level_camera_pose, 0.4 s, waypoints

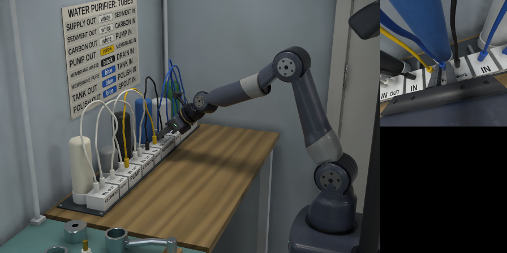R -109 650 1728, -72 63 30, 38 -1 93, 14. Base. Camera 1526, 0 34 94, 100 0 0
R473662682428563530538499593014 B500500500

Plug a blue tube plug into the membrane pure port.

R473666682428563529538500593000
